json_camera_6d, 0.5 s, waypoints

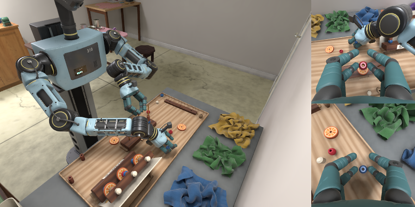R 71 195 867, 61 46 65, 32 60 -73, 26, tips 19 -22 130, 19 20 130, -19 20 130, -19 -21 130. L -74 33 837, 48 87 2, -73 42 -54, 17, tips 19 16 131, 19 -17 131, -19 -17 131, -19 17 131. Base. Camera 736, 2 -78 -63
{"right": {"position": [0.071, 0.195, 0.867], "rotation": [0.726, -0.652, -0.218, 0.320, 0.601, -0.732], "gripper": 0.026, "thumb": [0.019, -0.022, 0.130], "index": [0.019, 0.020, 0.130], "middle": [-0.019, 0.020, 0.130], "ring": [-0.019, -0.021, 0.130]}, "left": {"position": [-0.074, 0.033, 0.837], "rotation": [0.486, -0.246, -0.839, -0.727, 0.419, -0.544], "gripper": 0.017, "thumb": [0.019, 0.016, 0.131], "index": [0.019, -0.017, 0.131], "middle": [-0.019, -0.017, 0.131], "ring": [-0.019, 0.017, 0.131]}, "base": [0.000, 0.000, 0.000]}

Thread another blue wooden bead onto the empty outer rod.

{"right": {"position": [0.070, 0.204, 0.874], "rotation": [0.725, -0.653, -0.219, 0.319, 0.601, -0.733], "gripper": 0.030, "thumb": [0.019, -0.023, 0.131], "index": [0.019, 0.023, 0.131], "middle": [-0.019, 0.023, 0.132], "ring": [-0.019, -0.023, 0.131]}, "left": {"position": [-0.076, 0.083, 0.879], "rotation": [0.486, -0.245, -0.839, -0.727, 0.419, -0.544], "gripper": 0.017, "thumb": [0.019, 0.017, 0.131], "index": [0.019, -0.017, 0.131], "middle": [-0.019, -0.008, 0.128], "ring": [-0.019, 0.009, 0.128]}, "base": [0.000, 0.000, 0.000]}
